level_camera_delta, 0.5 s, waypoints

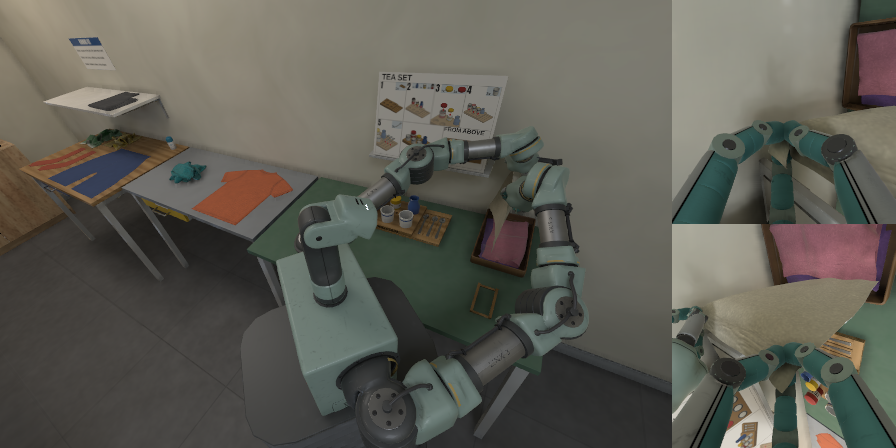R 454 599 712, 18 73 66, -88 42 -23, 0, tips 0 -6 148, 7 2 149, -7 6 149. L 551 599 882, 43 69 58, 6 62 -79, 0, tips 0 6 149, 5 -3 147, -8 -7 148. Base. Camera 892, -8 66 75, 99 13 0

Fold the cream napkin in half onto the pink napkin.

R503509514505500502509t500514492i481491488m520486487 L507508513506501501506t500484492i485509490m518512489 B500500500
